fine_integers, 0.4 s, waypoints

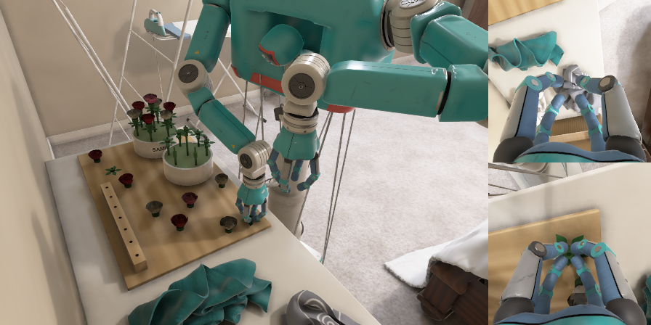R 292 65 28, 1 0 -100, 96 29 0, 10, tips 0 -12 122, 11 0 122, 0 11 122, -13 0 121. L 390 238 310, -1 0 -100, -97 -25 1, 26, tips 0 20 123, 20 0 123, 0 -20 123, -20 0 123. Base. Camera 848 507 723, -62 -53 -58, -67 74 4
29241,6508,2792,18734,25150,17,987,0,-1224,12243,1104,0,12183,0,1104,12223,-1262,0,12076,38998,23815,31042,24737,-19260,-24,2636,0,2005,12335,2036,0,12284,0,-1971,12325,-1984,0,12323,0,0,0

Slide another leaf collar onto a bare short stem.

29113,2951,7460,18226,25541,20,0,0,-224,11716,-277,0,11422,0,-246,11449,-143,0,11473,39010,23809,31045,24740,-19261,-20,2660,0,1967,12338,2045,0,12280,0,-2001,12337,-1952,0,12282,-5,0,-1
